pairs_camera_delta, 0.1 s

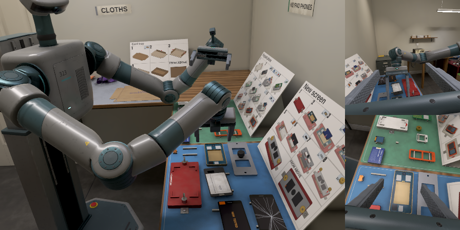R 150 83 986, 10 53 84, 99 -4 -9, 103. L 144 -199 1042, -21 48 -85, -98 -14 16, 128. Camera 576, -7 -91 -42

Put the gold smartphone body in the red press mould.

R: position x=+8 y=+16 z=+15 rotation rx=-0.3 ry=-1.7 rz=-0.4 | L: position x=+0 y=+0 z=+0 rotation rx=+0.0 ry=+0.1 rz=-0.1
